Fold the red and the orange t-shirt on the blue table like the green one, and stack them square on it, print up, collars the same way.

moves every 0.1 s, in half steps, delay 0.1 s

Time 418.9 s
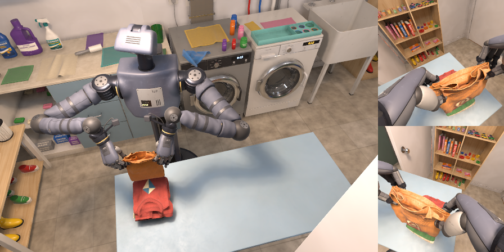C548 R416738411539590521519514403002t517538624i520556626m505554625r487547622l472549609e317711449 L449738415457589511496486599002t516461623i523444626m503444626r488450622l472412610e544723437

R501510518502498500500 L500510523502498500500
R501512518 L499512521502498500500
R500512516502498501500 L499512519
R500510515 L500510516
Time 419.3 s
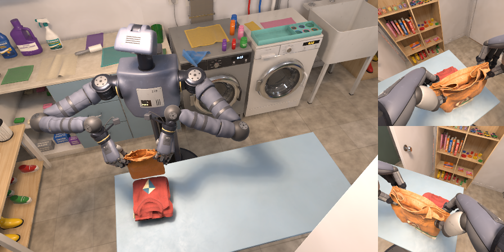C548 R416740415539589522520515403002t517538624i519556626m505554625r487547622l472549609e316711451 L448740420457589511494485599002t515461623i523444626m503444626r488450622l472412610e543724437

R501506510 L501506510
R501502504
hold
hold
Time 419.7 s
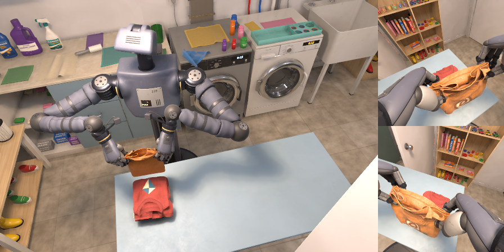C548 R416741417539589523521516403002t517538624i519556626m505554625r487547622l472549609e315712452 L448741421457589511494485599002t515461623i523444626m503444626r488450622l472412610e543725437

hold
hold
L500500500500498502500
hold
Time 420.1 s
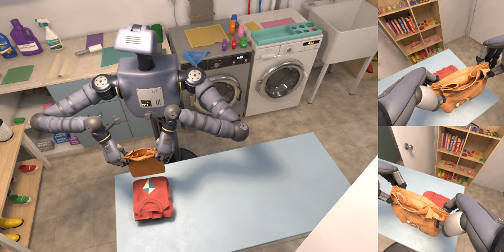C548 R416741417539589523521516403002t517538624i520556626m505554625r487547622l472549609e315712452 L448741421457589511494485599002t515461623i523444626m503444626r488450622l472412610e543725437

R500500500 L500500502500500500500
hold
L500500500
hold
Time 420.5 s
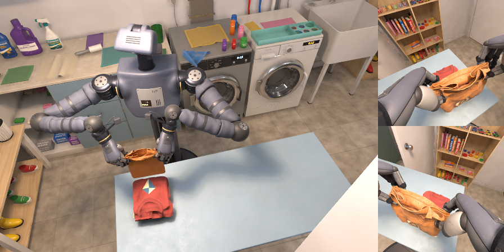C548 R416741417539589523521516403002t517538624i519556626m505554625r487547622l472549609e315712452 L448741421456589511494485599002t515461623i523444626m503444626r488450622l472412610e543725437

hold
hold
hold
hold
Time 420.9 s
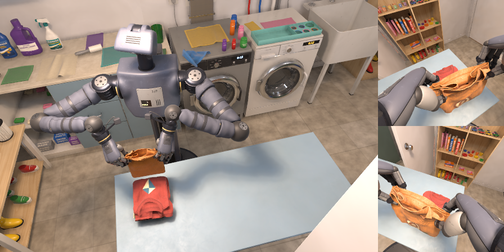C548 R416741417539589523521516403002t517538624i519556626m505554625r487547622l472549609e315712452 L448741421456589511494485599002t515461623i523444626m503444626r488450622l472412610e543725437

hold
R500508500 L500508500502500500500
R500516500502500500500 L500516500
R501520498 L501520498502500500500
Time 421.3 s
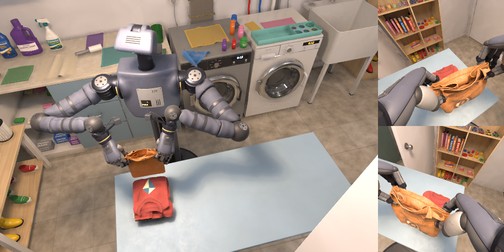C548 R416743417539589523521516403002t517538624i519556626m505554625r487547622l472549609e315712452 L448743421457589512494484598002t515461623i523444626m503444626r488450622l472412610e543725437

R501518496502500501500 L501518498502500501500
R501518496504500501500 L501516496504500501500
R501516496504500501500 L502514493504500501500
R502512491506500500500 L502512491506500500500
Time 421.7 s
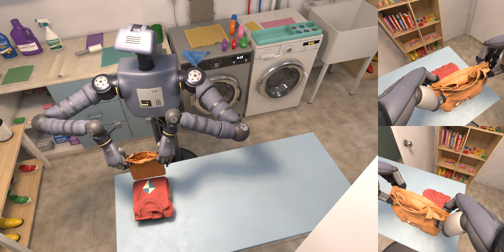C548 R416747416539589525520519404002t517538624i519556626m505554625r487547622l472549609e316714452 L449747420456589514494481598002t515461623i523444626m503444626r488450622l472412610e544728439

R502510485506500500500 L503510487506500500500
R503508479509500502500 L503508479509500502500
R503508472511500501500 L503508472511500501500
R504506468513500501500 L504508468513500501500
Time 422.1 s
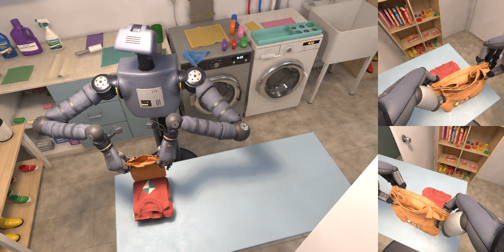C548 R416749413538587530520524405002t517538624i520556626m505554625r487547622l472549609e317715450 L449749417455587519495476597002t515461623i523444626m503444626r488450622l472412610e545729440

R504508466513500503500 L506508466513500503500
R504508466513500503500 L504508466513498503500
R505510470513500501500 L504510468513498501500
R505512472513500501500 L505512470513500501500
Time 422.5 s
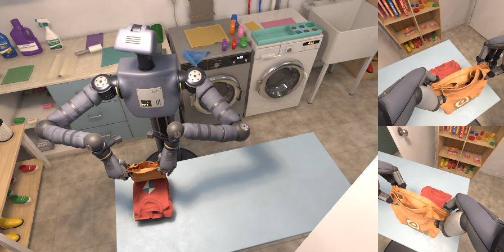C548 R417750406537585539520534408002t517538624i520556626m505554625r487547622l472549609e322716444 L450751410454584528494466594002t515461623i523444626m503444626r488450622l472412610e545729440

R503514472513500503500 L503514472513500501500
R503516472513500503500 L503516472513500503500
R503516470513500501500 L503516472513500503500
R503518472513500501500 L504518474513500501500
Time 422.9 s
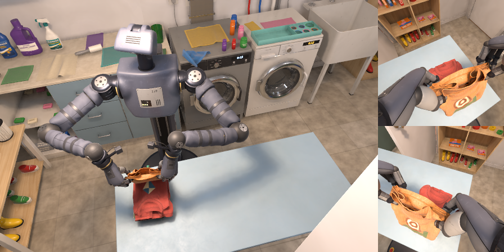C548 R418754400535581547520543412002t517538624i520556626m505554625r487547622l472549609e326717440 L451754404453580536495457590002t515461623i523444626m503444626r488450622l472412610e544730440

R504520474513500503500 L504520474511500501500
R504522474513502503500e522500480 L503522472513500501500
R504522474513502501500 L504522474513500503500e492500494
R502522475511500501500 L504522476513500501500
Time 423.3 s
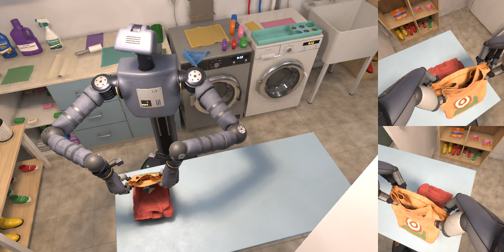C548 R419758394535576555518552416002t516538624i520556626m505554625r487547622l472549609e331719436 L452758399452576544496448585002t515461623i523444625m503444626r488450622l472412610e541731439

R502522477511500501500 L504522476511498501500
R503524479513500501500 L503522479511500501500
R501526481513500503500 L503524481511500501500
R501526481511500503500 L501526481513500501500
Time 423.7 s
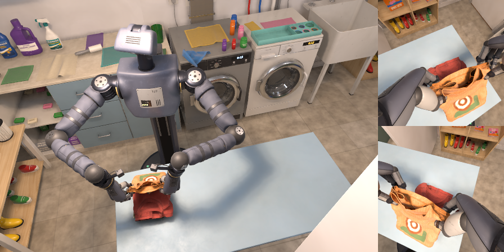C548 R419763390534571562518559422002t516538624i520556626m505554625r487547622l472549609e336720432 L452763394451571550497441581002t515461623i523444625m503444626r488450622l472412610e539732437

R503526481511500501500 L501526481511500501500
R504526483511500501500 L504528483511500501500
R502528485511500501500 L504528483511498501500
R502530483511500501500 L502530483511498501500
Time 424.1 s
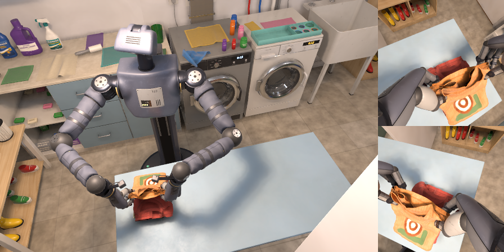C548 R420769385533565568517567428002t516538624i520556626m505554625r487547622l472549609e343723428 L453769390450566557497433574002t515461623i523444625m503444626r488450622l472412610e535734436

R502532483511500501500 L502532485511500501500
R502532485511500501500 L503532487511500501500
R501530489509500502500 L503530487508500500500
R500518494 L500518492506500500500
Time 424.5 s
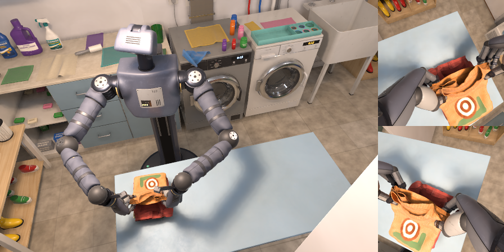C548 R420776382532560573517572433002t516538624i520556626m505554625r487547622l472549609e349726426 L453776387450560562498428569002t515461623i523444625m503444626r488450622l472412610e531736435

hold
hold
hold
hold
